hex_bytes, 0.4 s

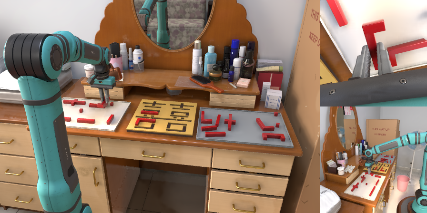R -281 621 1221, 0 100 0, -97 0 24, 13. Camera 696, -1 48 88, 100 2 0

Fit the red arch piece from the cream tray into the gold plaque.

7BD4488047FD80514DFFF
